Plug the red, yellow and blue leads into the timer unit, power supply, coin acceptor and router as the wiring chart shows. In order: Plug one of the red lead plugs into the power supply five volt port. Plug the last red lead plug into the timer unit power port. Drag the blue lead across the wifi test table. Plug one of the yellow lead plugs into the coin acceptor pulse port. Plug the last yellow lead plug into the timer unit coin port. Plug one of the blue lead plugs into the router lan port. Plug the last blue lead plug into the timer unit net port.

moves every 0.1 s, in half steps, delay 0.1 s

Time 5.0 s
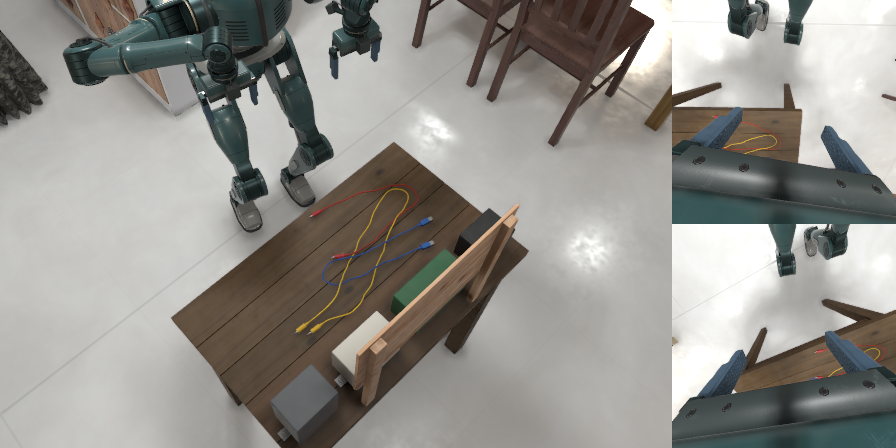C560 R436790496500600501586499551110e361746494 L511792534499600501586500551110e554748595

hold
B503499502
B513496507
B525491513
B537487519
B547484524
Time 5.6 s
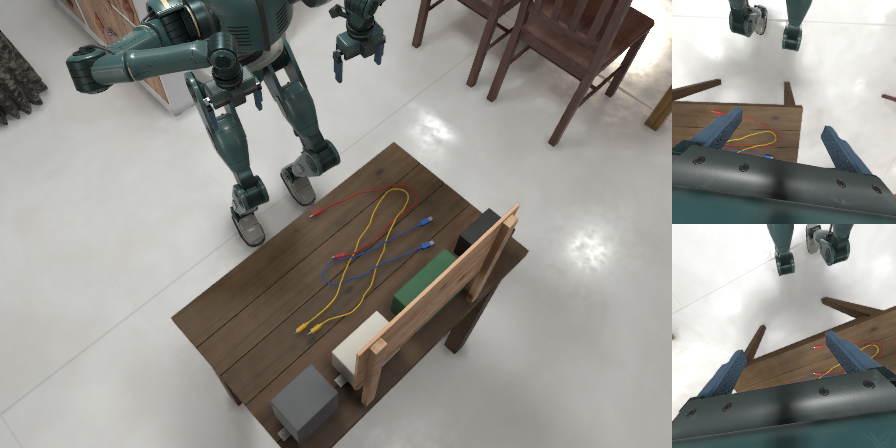C560 R441790486500600500584499554110e367746481 L516792527499600500584500554110e556748590

B554483529
B557482531
B558481531
B557481530
B553483528
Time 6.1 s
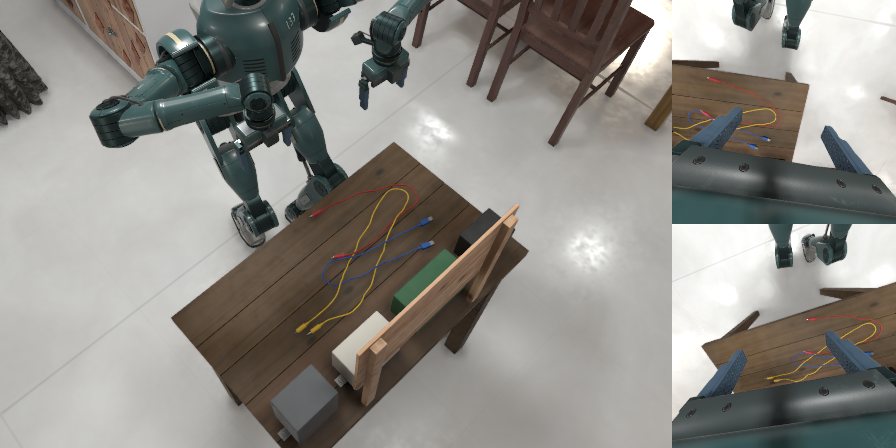C560 R462790456500600501577499563110e389746443 L532792506499600500577500564110e565748572

B545485524
B536488519
B524492514
B512496507
hold
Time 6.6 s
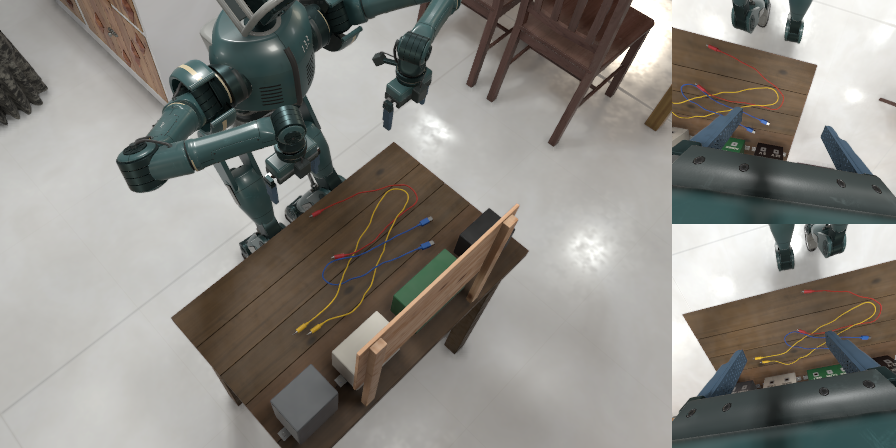C560 R476790440500600501573499568110e403746423 L542792494499600501573500569110e570748563

hold
hold
hold
hold
hold
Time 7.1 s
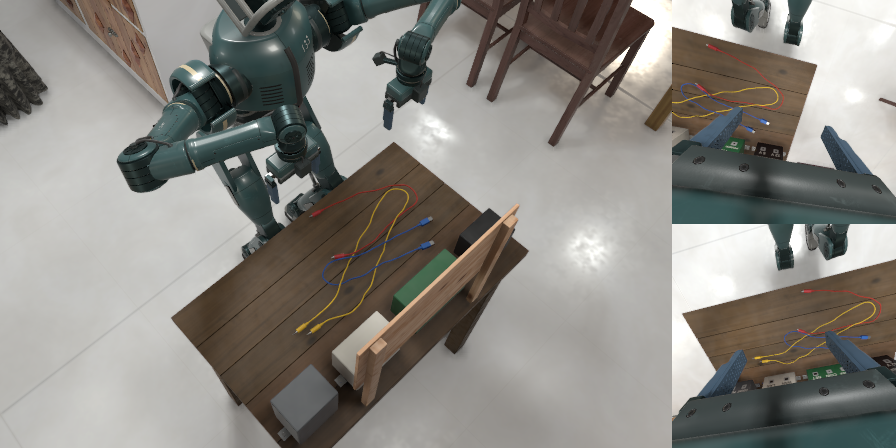C560 R476790441500600501573499568110e403746423 L542792495499600500573500569110e570748563

hold
E490505
E467515
E441527
E428533
E436529
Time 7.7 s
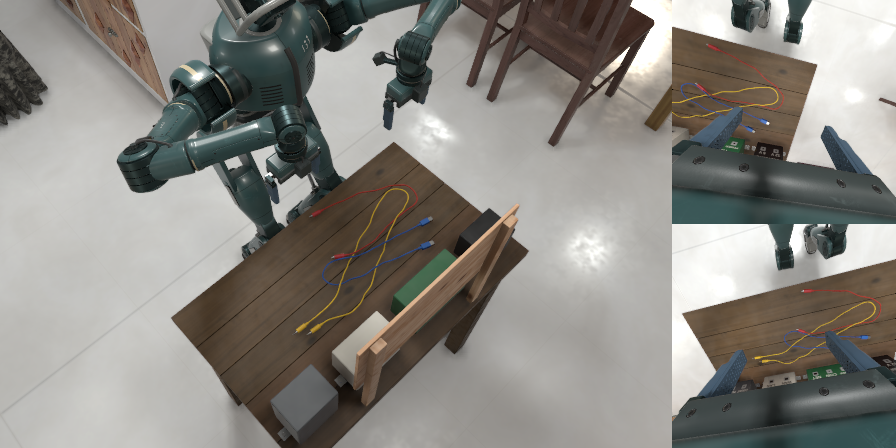C560 R476790441500600501573499568110e403746423 L542792495499600500573500569110e570748563

hold
hold
hold
hold
hold
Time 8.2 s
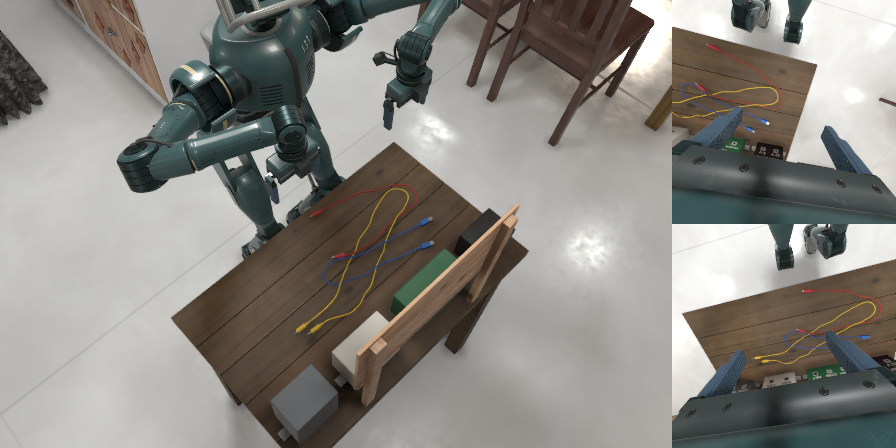C560 R476790441500600501573499568110e403746423 L542792495499600500573500569110e570748563

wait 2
R500500500500544500460
R500500500500588500460
R500500500500602500460e495480511
R500500500500604500460 L500500500500494500460
R500500500500604500462 L500500500500460500460
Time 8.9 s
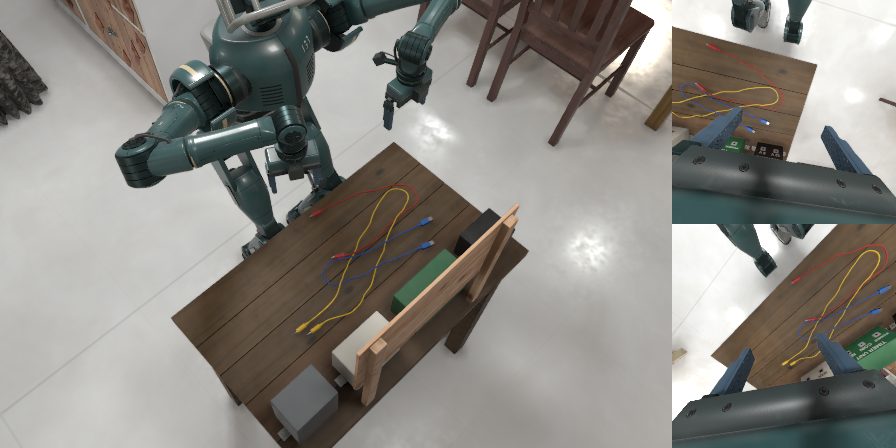C560 R476790441500600500600500503079e402743425 L542792495499600500572500570110e570748563

R500500500500604500500e496480512 L500502500500430500460
R500498500500604500500 L500510500501444503460
R501498503500604500500 L498524499503474504460
R502500501500604500500e495480513 L499548497503484508467
R500502500500604500500 L497570496503480513500
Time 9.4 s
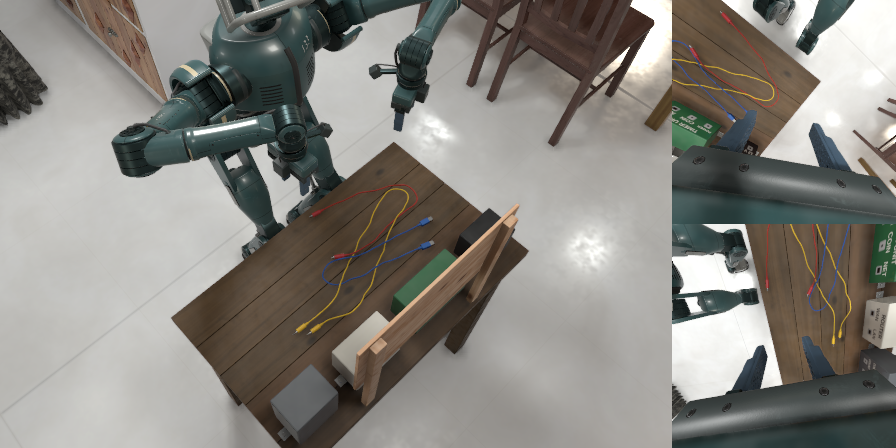C560 R476790441500600501557501418050e402738428 L541798495496600502538500592065e571749563

R500500500500604500500e495476515 L492586494505474516500e512534495
R500500500500604500500 L483590489504470518500
R500500500500604500500 L474588485504468518500
R500500500500604500500e498490508 L467582481504468520500
R500500500500604500500 L456572476501468521500
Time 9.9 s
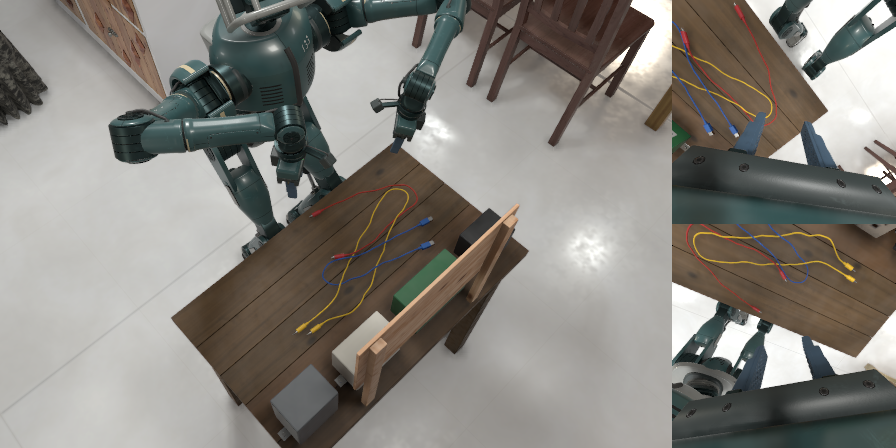C560 R476790441500600501463501407050e401733432 L536821491478598503510500599050e574760560

R500500500500604500500e500500500 L447564471499468520500
R500500500500604500500 L437558466497468519500
R500500500500604500500e501502498 L430550460497468519500e497526462
R500500500500606500500 L423542457497470519500e494524459
R499502497500598500500e501504498 L417534456495470520500e489524454
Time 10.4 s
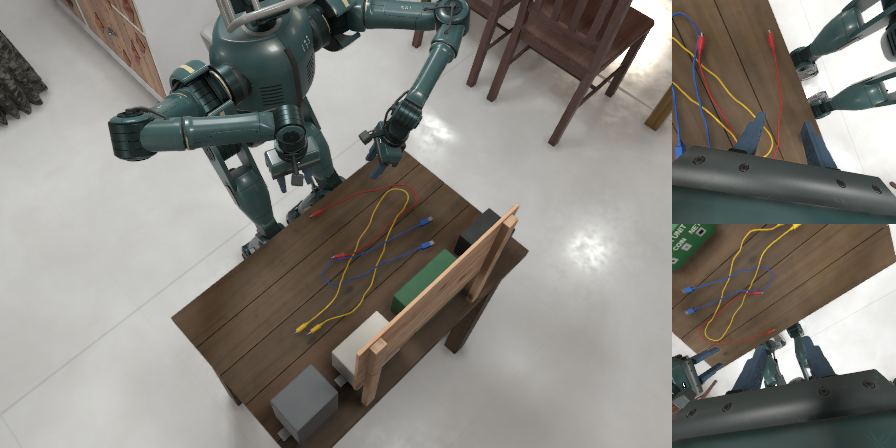C560 R476790441501600501402501480050e401732432 L518837481462592493480500598050e573769550

R496504491497564501500 L413530454493470519500
R490512479495528502500 L414528452494470517500
R484524461490516502500e486520488 L415528455494470517500
R477536444486518502500e481538479 L421526458492472516500
R470546427480522504500e479540480 L435520465491478513500
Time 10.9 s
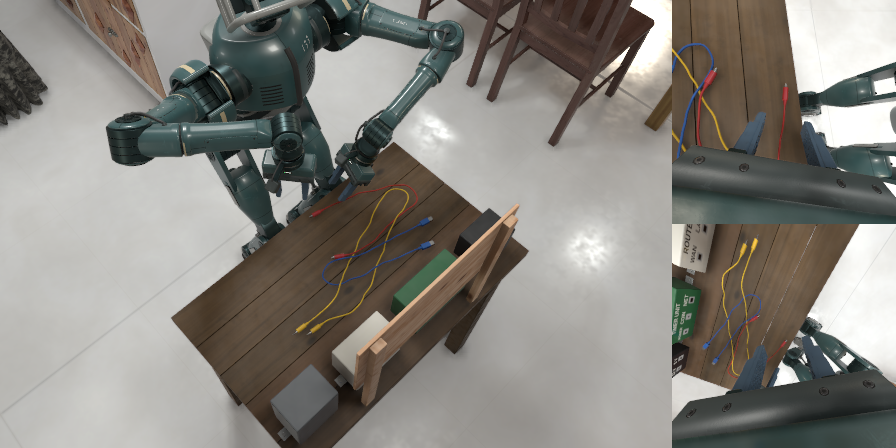C560 R472795433499600493401500517050e398737429 L495845469452584475453499589050e568775536

R467550418479526505500e480544478 L453514474494484508500
R465550418479528505500e485542481 L474508485496490504500
R465550418479528507500e487544482 L488504492498494504500
R465550418478528509500e495538484 L495502497
R465552418479528510500e499536484
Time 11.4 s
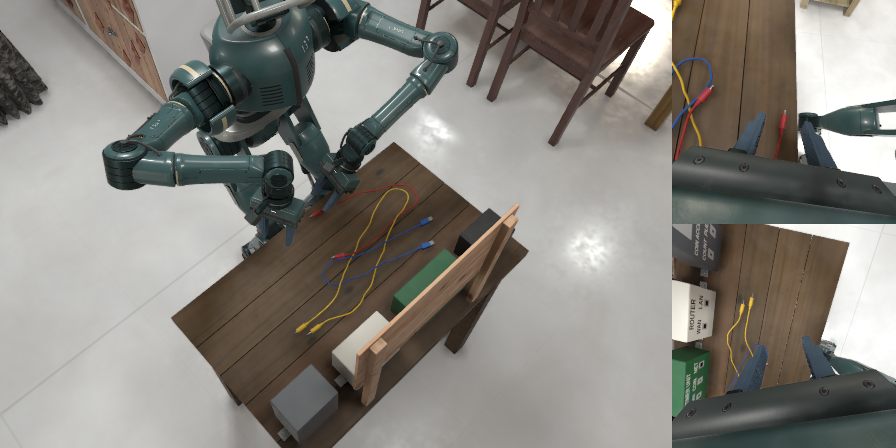C560 R463809410489596476409500542050e394749424 L488847465450581468446499584050e566776531

R465552418479526510500e504536484
R465550418480526512500e508538484
R465550418482528513500e517536484
R467550418482528513500
R468548421482526513500e527526487
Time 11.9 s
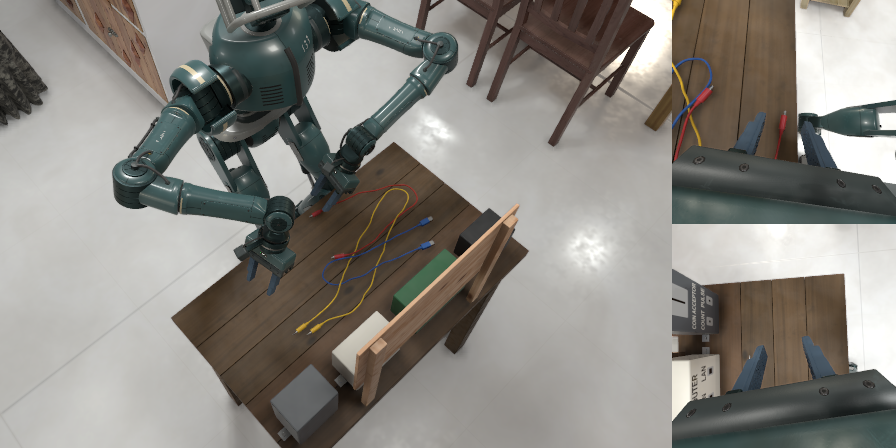C560 R453824387470589465423499564050e398758420 L488847465450581468446500584050e566776531

R470546427485524512500e530534486
R476538441487520512500
R484528456491514509500
R491516473496508504500
R496508487497504501500
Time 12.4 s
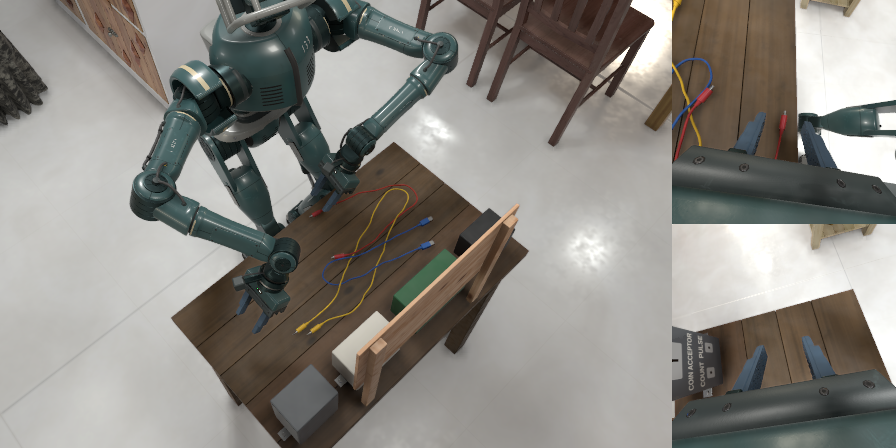C560 R447833372456581463435500576050e404764417 L488847465450581468446500584050e566776531

hold
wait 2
R500500500
L500502500500500500480
L497510501
L496520500
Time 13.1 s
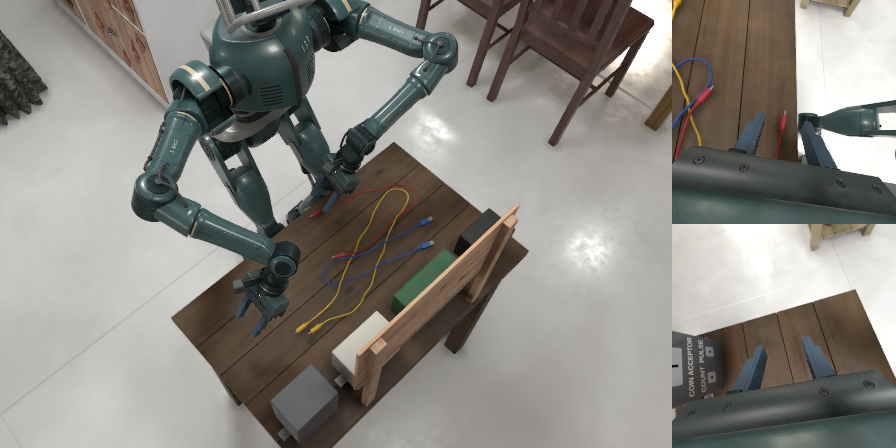C560 R447833372456581462435500576050e404764417 L488847465450581468446500584043e565777531

L492534498
L489544499
L490540497
L494532499e492514489
L498526499e495508493
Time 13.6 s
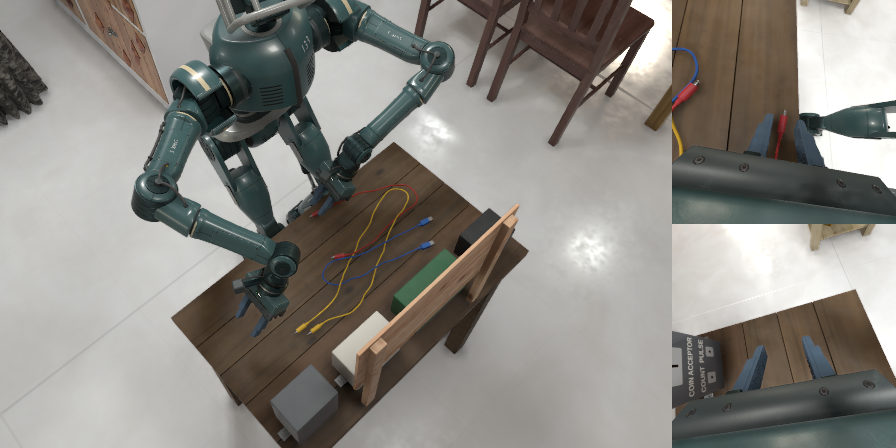C560 R447833372456581462435500576050e404764417 L485857465450581469446499584030e563782528

L500522500
L500516500
L501510498
hold
hold
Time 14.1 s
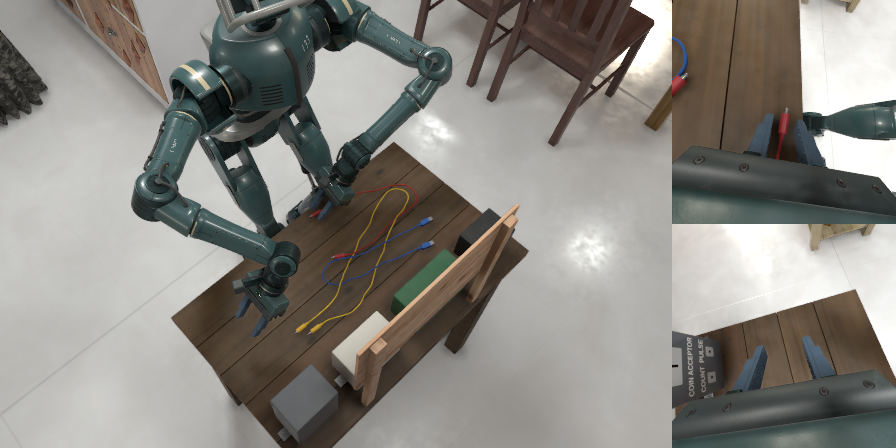C560 R447833372456581462435500576050e405764417 L485861465450581468446500584030e563784527

L500504500500498500470
hold
hold
hold
hold
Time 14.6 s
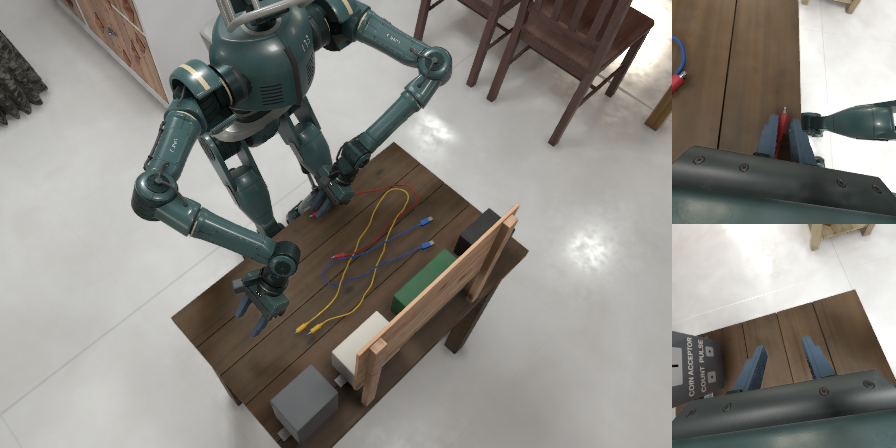C560 R447833372456581462435500576050e405764417 L485861465450581468445499584011e563784528

hold
L503502499
L503494499
L503478499
L503452499498498499500
L510436498498494499500
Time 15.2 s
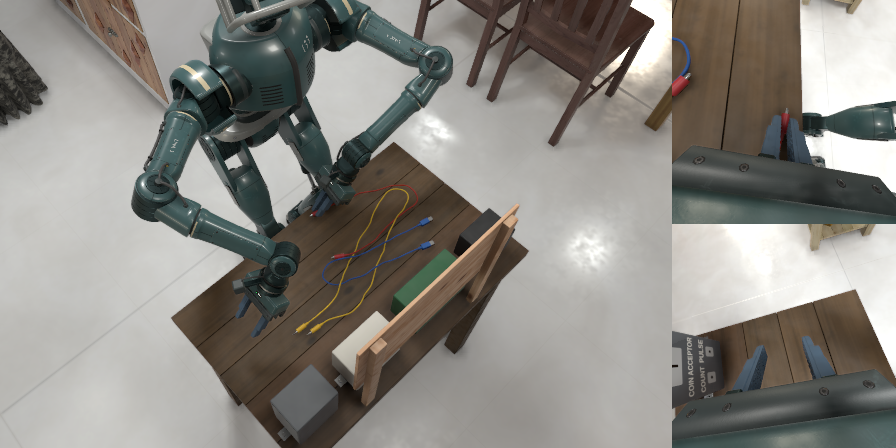C560 R447833372456581462435500576050e405764417 L485858465451581468445500583010e564781528

L531444496500482500500
L553462493502470501500e520466535
L563480491500464500500e517476533
L565492490500464500500
L565500490500464500500
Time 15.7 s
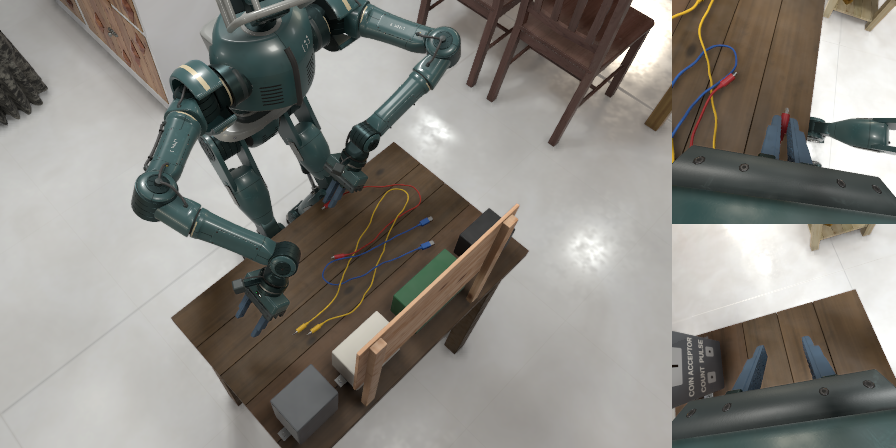C560 R447833372456581462435500576050e405764417 L497847463460581457427500568010e569774537

L565502490500462500500
L564500492500462500500
L564500492500464500500
L564500492500464500500e511508528
L565500490500462500500e509508522
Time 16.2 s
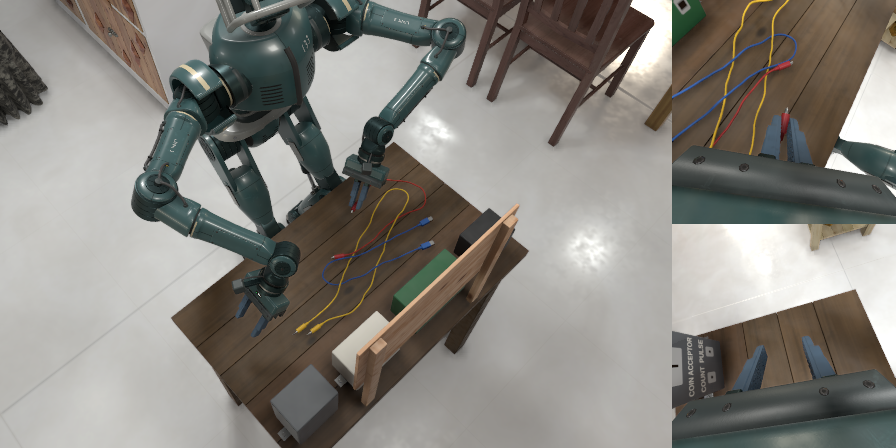C560 R447833372456581462435500576050e405764417 L515847461477581446408500539010e572777546

L564500492498462499500e506510519
L566500493498462499500
L566500493500462500500
L564498492500464500500
L564500492500464500500
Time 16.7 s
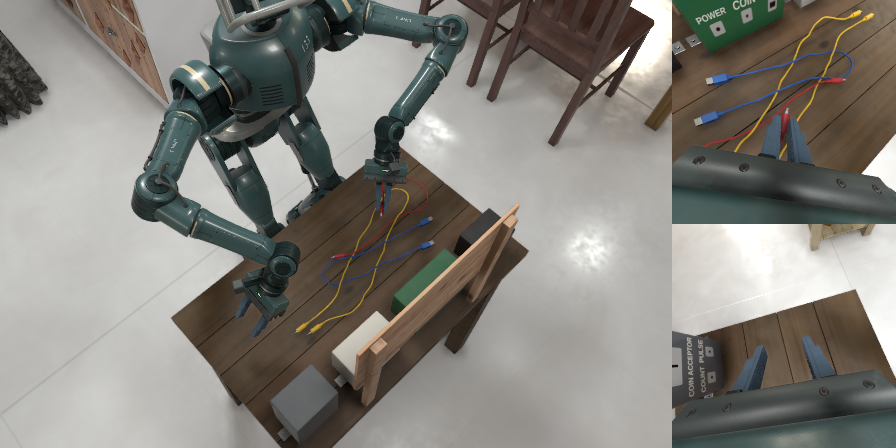C560 R447833372456581462435500576050e405764417 L533847459498581441400500504010e574779551

L564500492500462500500e501502503
L564500494500462500500
L564500494500464500500
L565500495500464500500
L565500495500464500500
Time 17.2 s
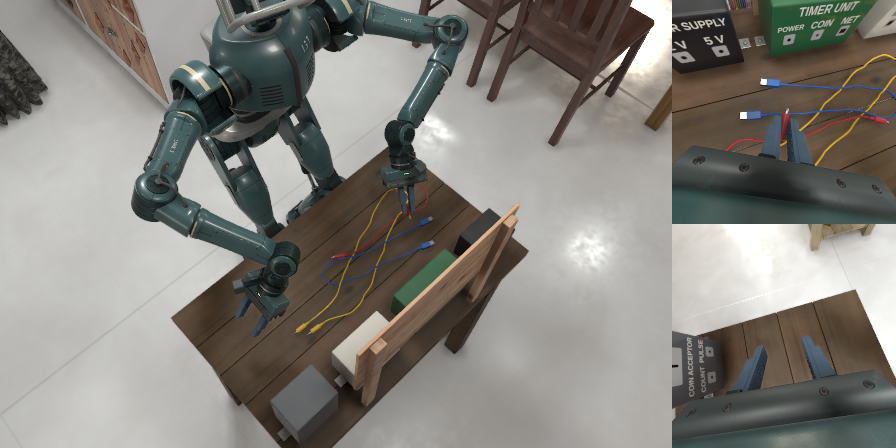C560 R447833372456581462435500576050e404764417 L551847457518581444405500469010e574781552

L564500494500462500500
L564500494500462500500e495502484
L564502492501464498500e494500481
L561506490501468498500e494504481
L553518484500478500500e493512479
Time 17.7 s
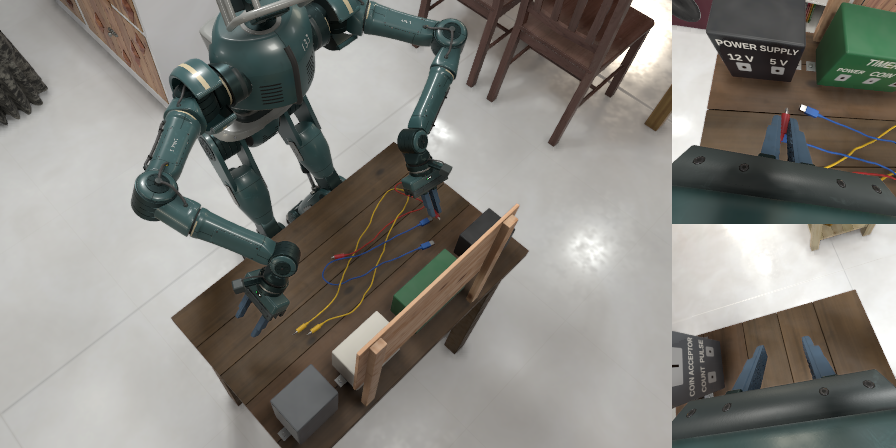C560 R447833372456581462435500576050e405763417 L569847455536581454421500438010e573782548

L543526477500486500500e492514480
L528524480e493512483
L516514486
L510508489
L506502492
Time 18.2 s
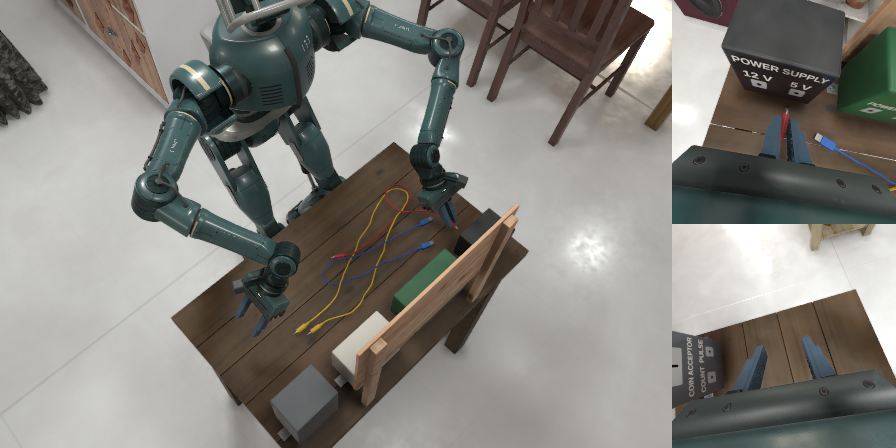C560 R447833372456581462435500576050e405764417 L578853450540581458427500431010e571785543

hold
hold
hold
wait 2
L500500491
L500500482498498499500
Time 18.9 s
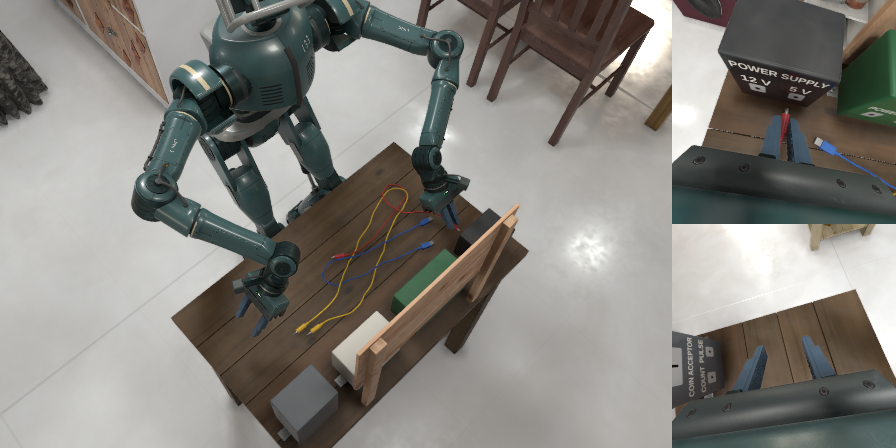C560 R447833372456581462435500576050e405764417 L578853449540581458427500431010e571785542

L501502480
L505502482498498499500
L505500485
L507498490
L509498491
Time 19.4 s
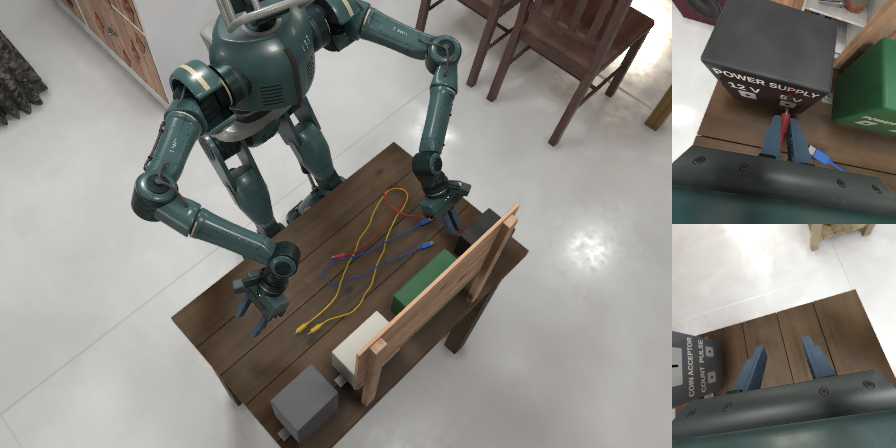C560 R447833372456581462435500576050e405764417 L579853445541580457428500430010e569786539

L512498490
L515498488499498497500
L519494485496498496500
L522494482494500495500
L525492481495500493500
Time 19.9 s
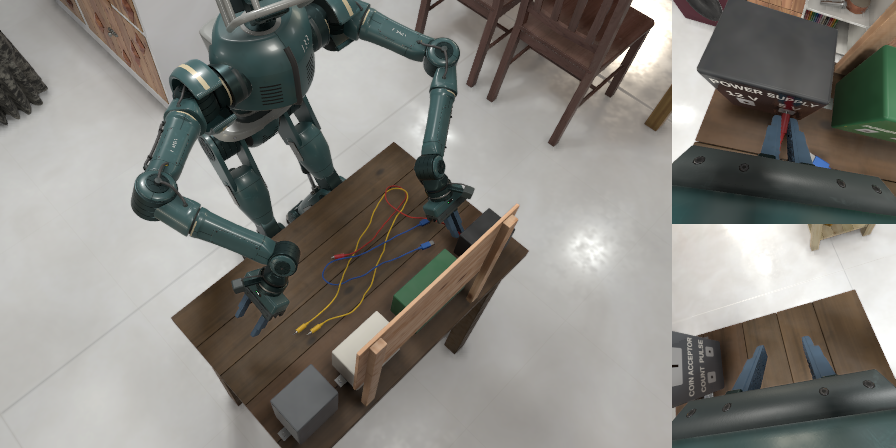C560 R447833372456581462435500576050e405764417 L581853443542580457429500430010e568787537

L527492482
L530490481
hold
L530492481
hold
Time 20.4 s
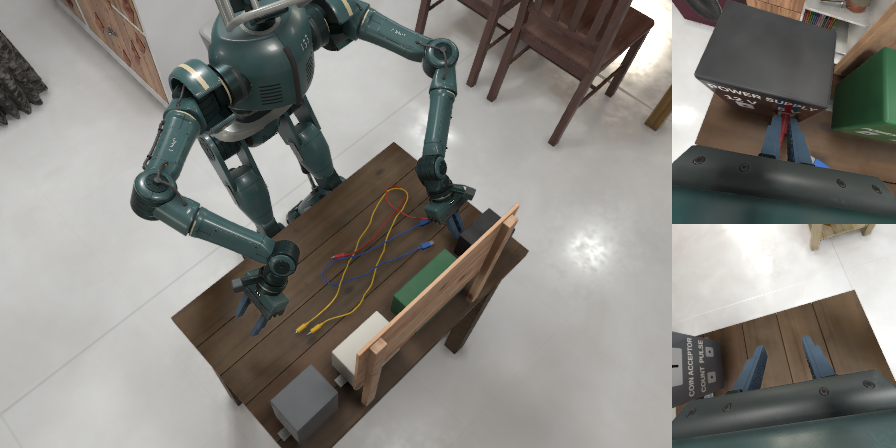C560 R447833372456581462435501576050e404764417 L581853442542581458428501430010e568787536

hold
L524492483
L518494487494498495500
L511496492495498497500
L504498496496498498500
L501498498498500499500
L500500500499500502500
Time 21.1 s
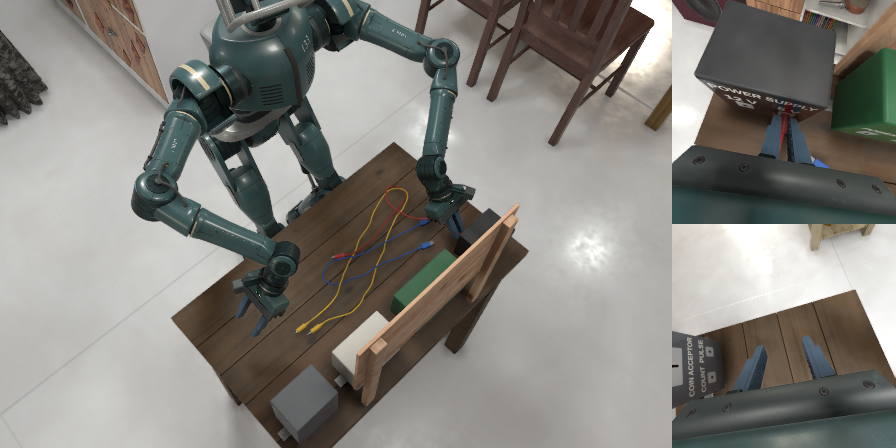C560 R447833372456581462435500576050e405764417 L581853442542580458428501430010e568787537

hold
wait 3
L497500501
hold
hold
L497500501500500500522
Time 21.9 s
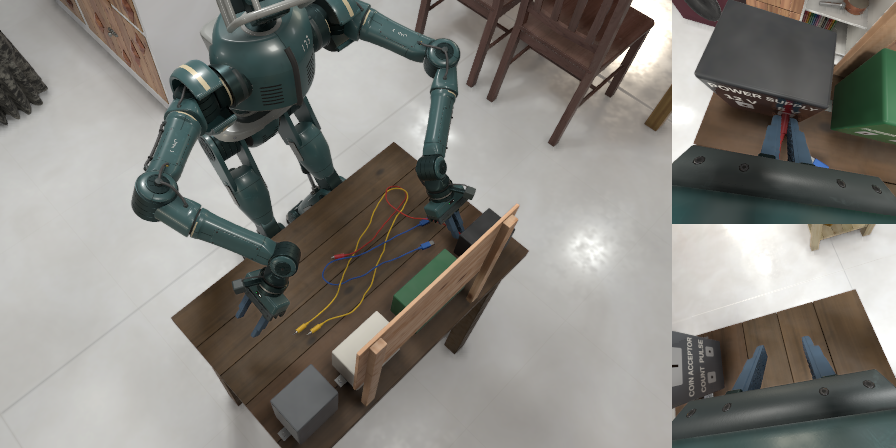C560 R447833372456581462435500576050e405764417 L581853442542580457428500430010e568787537

hold
hold
L501500503
hold
hold
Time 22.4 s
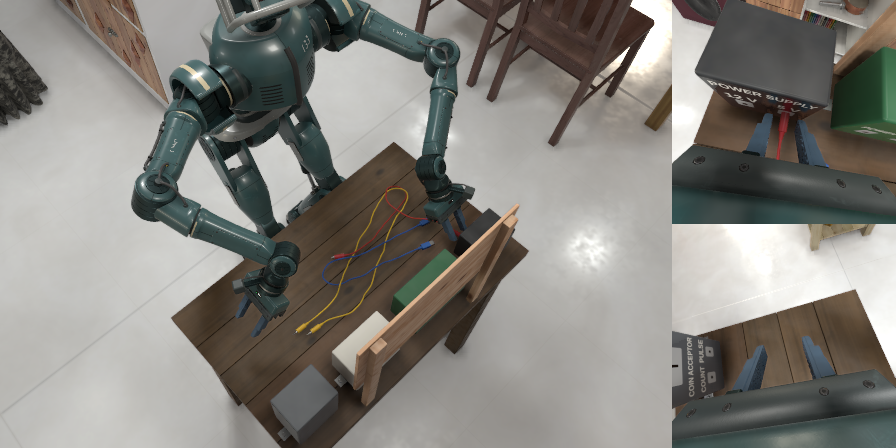C560 R447833372456581462435500576050e405764417 L581853443541580457428500430032e568787537

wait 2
L496492504
L490480511
L479462519e511472519
L469452525500504500518e512466520
L459460520500516500500
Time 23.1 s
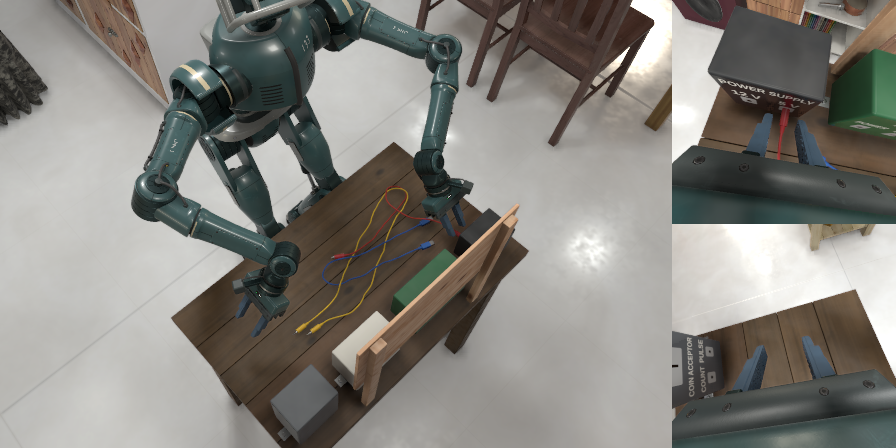C560 R447833372456581462435500576050e405764417 L578847446541580457428500431032e570782541

L452476507502528501500
L454490494502534501500
L456502489500536500500
L457506487500536500500
L457506487500538500500
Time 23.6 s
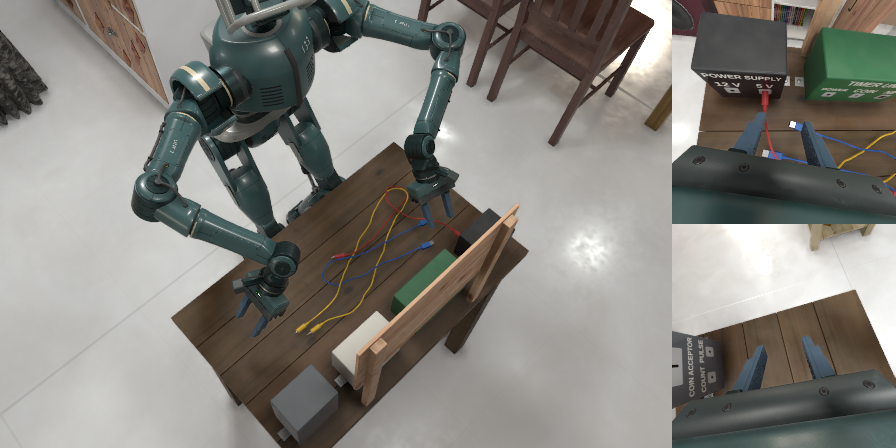C560 R447833372456581462435500576050e404764417 L565843446528580448412500453050e572780545

L460506486500538500500
L459506488500536500500e498494495
L457506487500536500500
L457506487500536500500
L459508488500536500500
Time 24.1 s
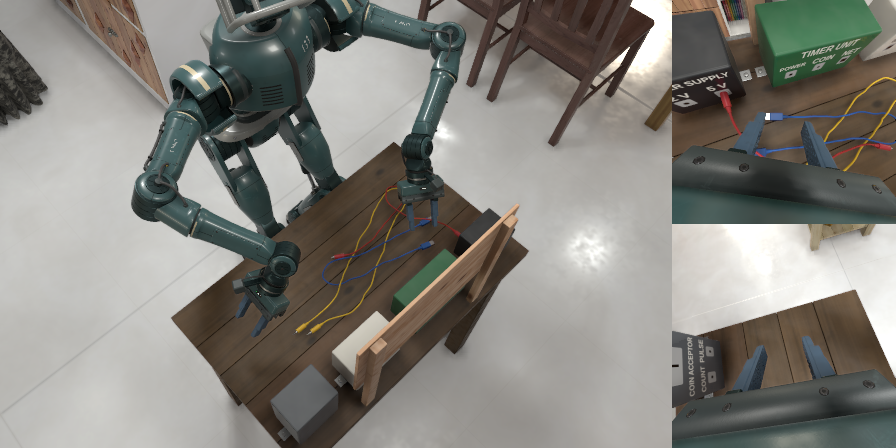C560 R447833372456581462435500576050e404764417 L554844443508580441401500487050e572780544

L459504488500536500500
L458504490500536500500
L456506489500536500500
L456506489500538500500
L458506490500538500500
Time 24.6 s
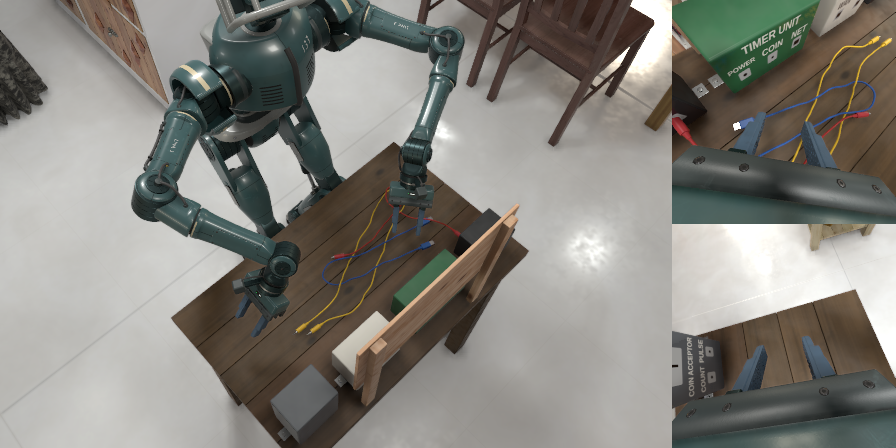C560 R447833372456581462435500576050e404764417 L542846440488580442402500521050e570781540

L458506490500536500500
L458506490501536498500
L458506490501538498500
L460504491500538500500
L460506491502536501500
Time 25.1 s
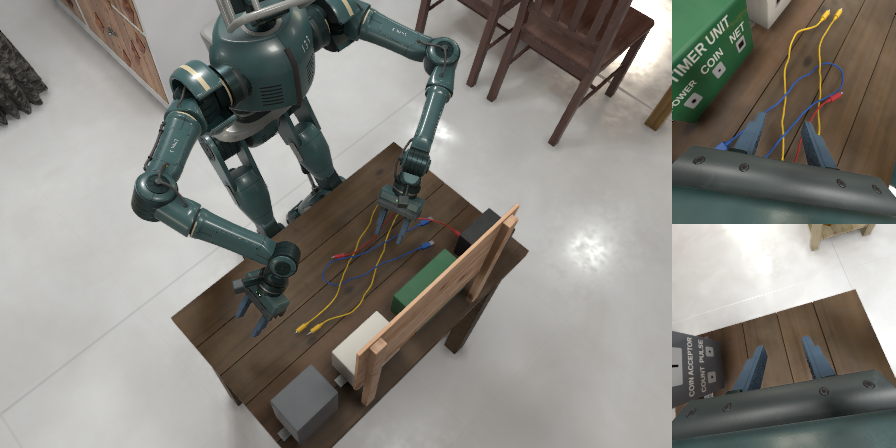C560 R447833372456581462435500576050e404764417 L531847437468581450416500554050e567787534

L460506491500536500500
L458506490500536500500
L460506491500536500500
L460506491501536498500
L460506491501536498500
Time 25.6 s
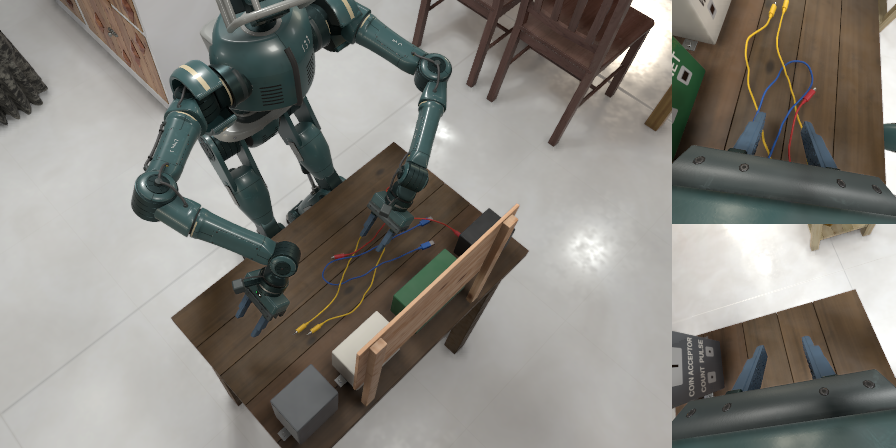C560 R447833372456581462435500576050e404764417 L519849434453581464439500579050e560792525

L457506492500536500500
L460506491500536500500
L462506492500536500500
L463506493500532500500
L471504495500526500500
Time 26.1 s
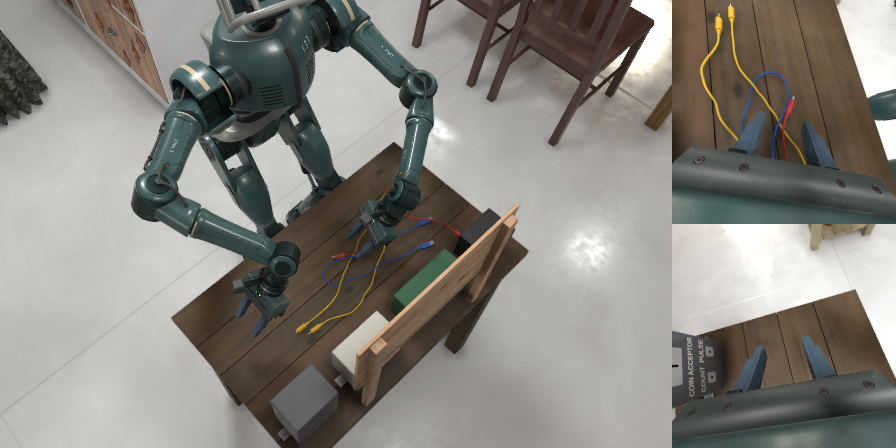C560 R447833372456581462435500576050e404764417 L508850432444581482469500595050e549795514

L480502495500518500500
L488502496498510499500
L495502497498506499500
L498500499
hold
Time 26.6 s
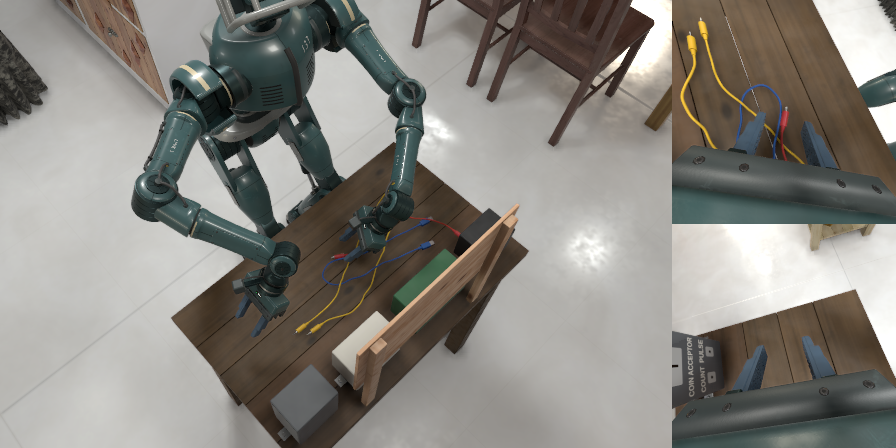C560 R447833372456581462435500576050e405764417 L504851431442581489482500598050e544795510

hold
hold
hold
L490504502500498500475
L476510503
L460518504
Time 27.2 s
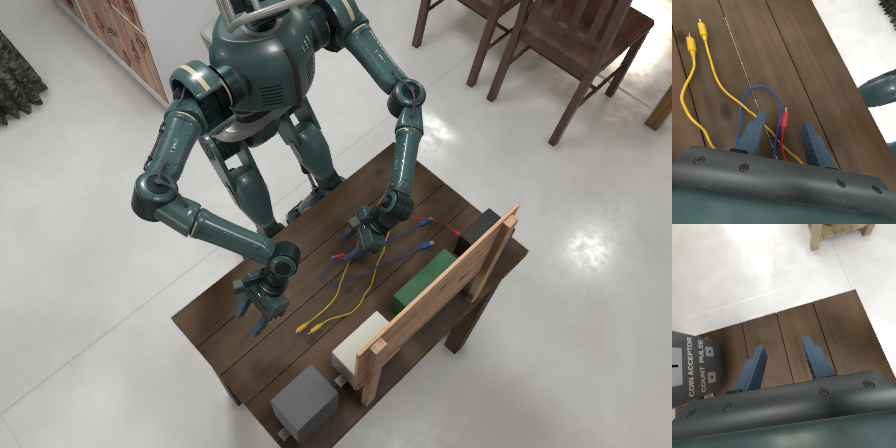C560 R447833372456581462435500576050e404764417 L503852431442581488481500598040e544796511

L446522504
L448524505500498500500
L462524505
L479524503
L491524500
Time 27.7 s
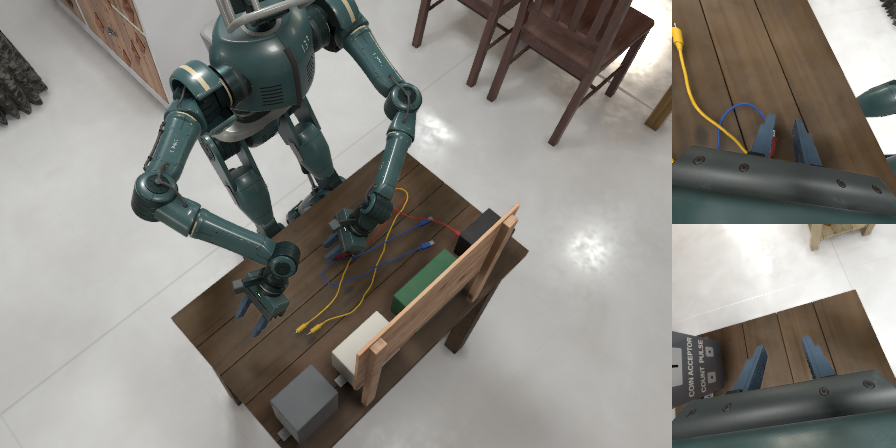C560 R447833372456581462435500576050e404764417 L491858432442581488480500598025e542800510

L501518494
L505510487
L509502487
L517502493
L525502499
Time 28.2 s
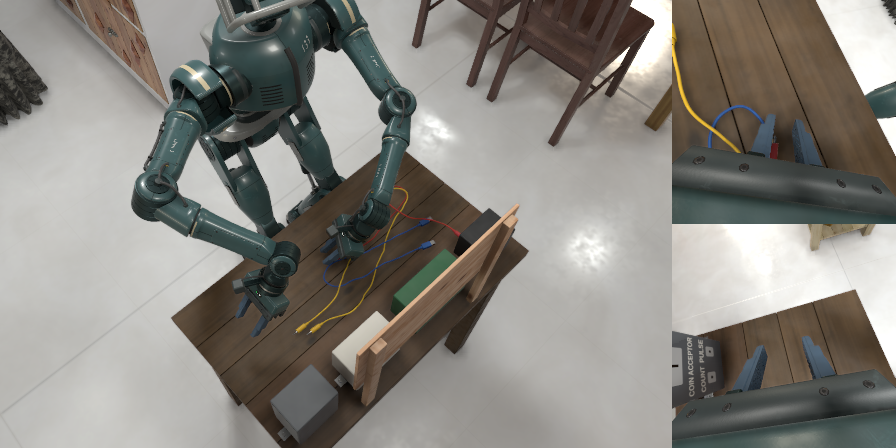C560 R447833372456581462435500576050e404764417 L492861430442581488480500598025e539801508

L531504505
L533504505
L532504507
L524504505
L516504504
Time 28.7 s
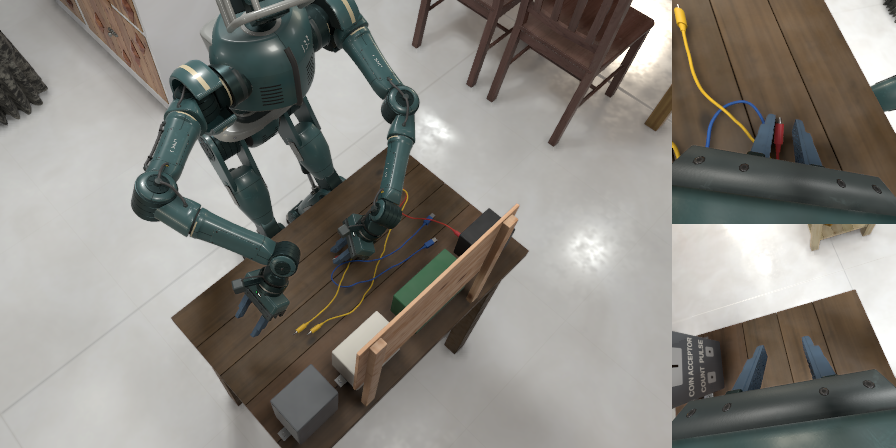C560 R447833372456581462435500576050e404764417 L499861431442581488480501598025e542801510

L511504501
L506504501
hold
hold
hold
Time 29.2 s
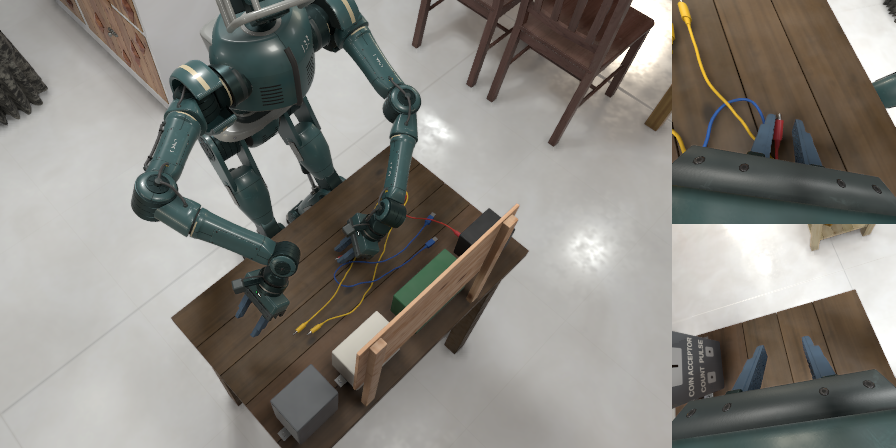C560 R447833372456581462435500576050e404764417 L501861431442581488480501598025e542801511

L504504500503496499500
L507504499503492499500
L513502497501486498500
L515502496501484498500
L511502496500488500500
L505502498500494500500
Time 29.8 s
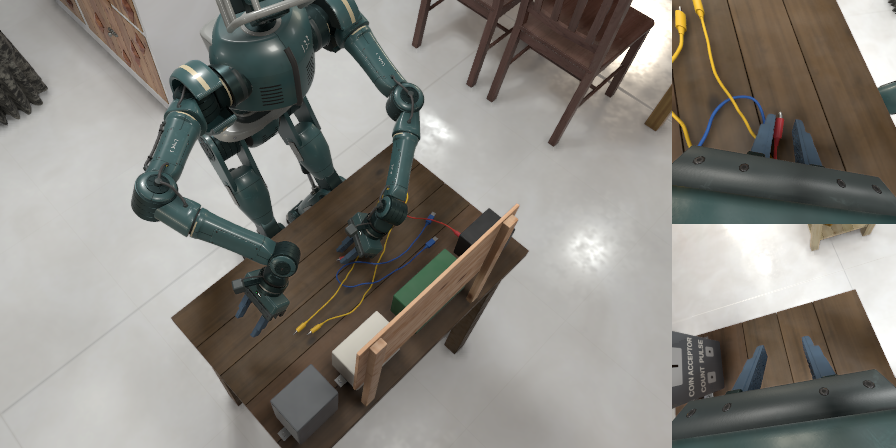C560 R447833372456581462435500576050e405764417 L503861431444581483471500596025e545801513

hold
L503502499501498498500
hold
hold
hold
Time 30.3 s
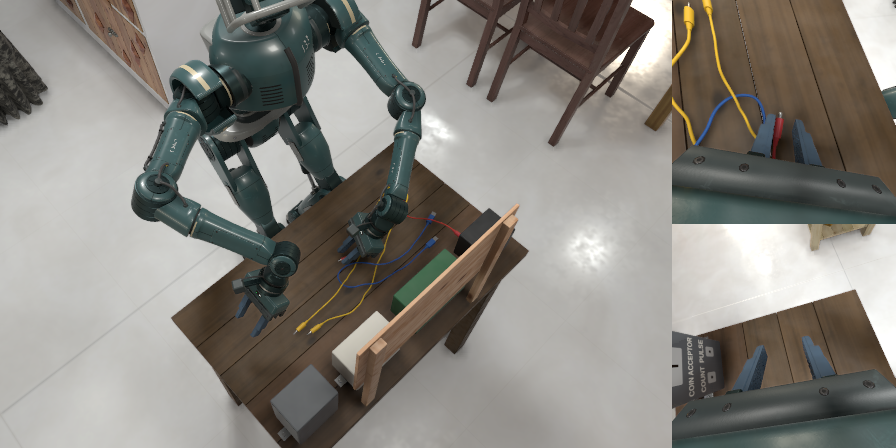C560 R447833372456581462435500576050e404764417 L503861430444581482469500595025e545801513

L505502503
L509502505
L507500504
L505500503
hold
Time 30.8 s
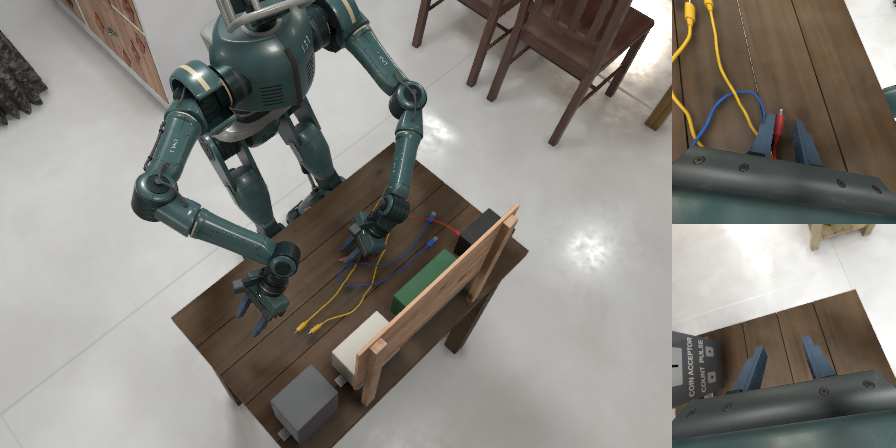C560 R447833372456581462435500576050e404764417 L505861431444581482469500595025e546801514

hold
L500500500500500500475
hold
hold
hold
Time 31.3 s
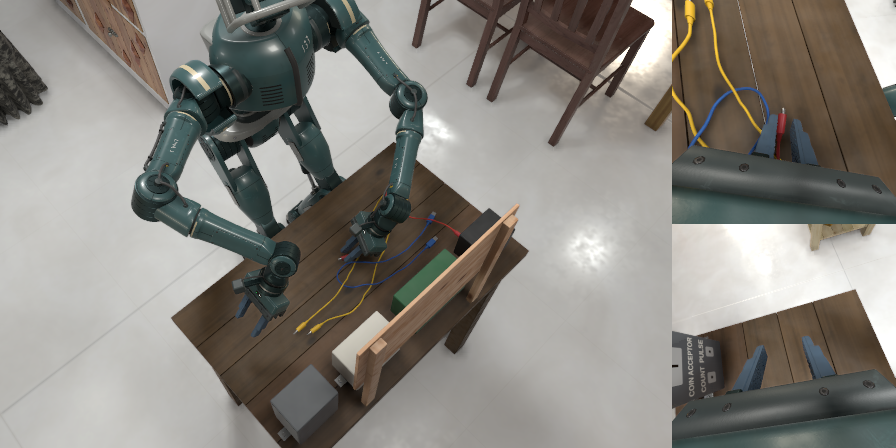C560 R447833372456581462435500576050e404764417 L505861431444581482469500595011e546801514

hold
hold
L500498500
L500490500
L500476500
L500454500500498500500
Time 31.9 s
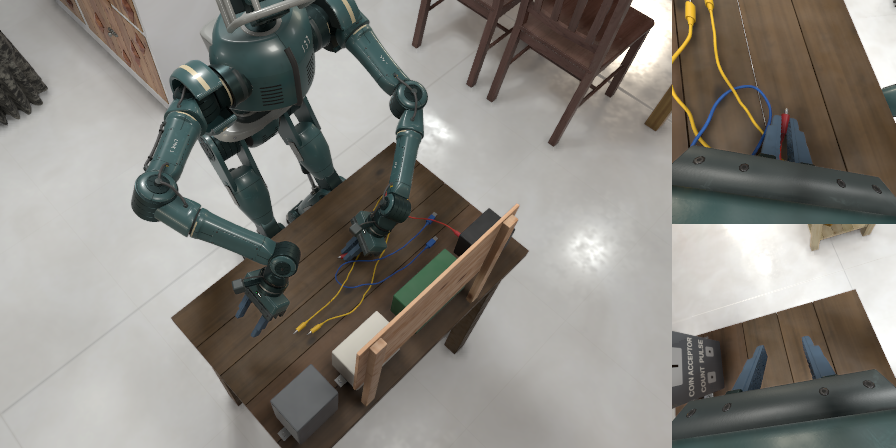C560 R447833372456581462435500576050e404764417 L505860431444581482469500595010e547799514

L504438500500492500500e522462505
L514444498500482500500e530460515
L523462498499470502500
L528482498501464503500
L528494498500464500500
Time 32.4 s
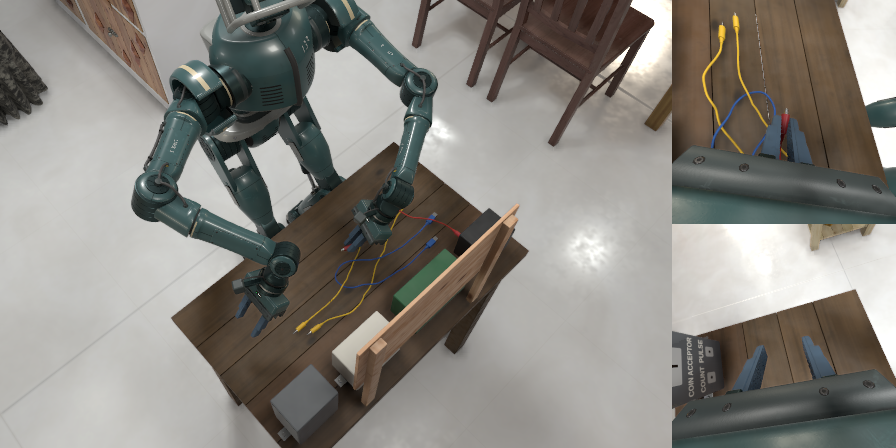C560 R447833372456581462435500576050e404764417 L509847431448581472453500588010e555791519

L527500500500464500500
L528500498500464500500
L528500498500464500500
L528500498500464500500
L527500500500464500500
